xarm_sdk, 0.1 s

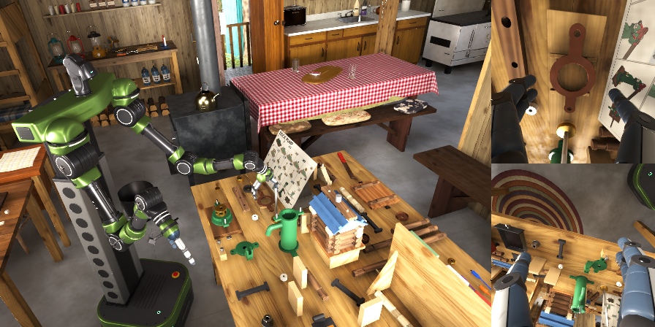R 522 -368 252, 29 1 -96, -69 69 -21, 126, tips 0 -75 146, 12 74 147, -12 74 147. L 733 247 74, 0 0 -100, 87 49 0, 110, tips 0 64 145, 12 -63 147, -12 -62 147. Base. Camera 978 -1189 1190, -20 82 -54, 98 19 -7
right.set_servo_cartesian([521.9, -367.6, 251.7, -167.7, 11.8, -132.3])
right.set_gripper_position(850)
right.move_thumb(0.0, -74.9, 145.6)
right.move_index(11.5, 73.7, 146.7)
right.move_middle(-11.5, 73.7, 146.7)
left.set_servo_cartesian([732.7, 247.1, 74.1, -179.9, -0.1, 119.4])
left.set_gripper_position(739)
left.move_thumb(0.0, 64.2, 145.4)
left.move_index(11.5, -62.6, 146.7)
left.move_middle(-11.5, -62.4, 146.8)
base.move(0.0, 0.0, 0.0)

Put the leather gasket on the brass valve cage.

right.set_servo_cartesian([522.0, -367.6, 251.7, -167.7, 11.8, -132.3])
right.move_thumb(0.0, -74.8, 145.6)
right.move_index(11.5, 73.6, 146.8)
right.move_middle(-11.5, 73.6, 146.8)
left.set_servo_cartesian([732.7, 246.0, 39.2, -180.0, -0.1, 119.4])
left.set_gripper_position(738)
left.move_thumb(0.0, 64.4, 145.3)
left.move_index(11.5, -62.9, 146.6)
left.move_middle(-11.5, -62.7, 146.7)
base.move(-0.2, 0.0, 0.0)
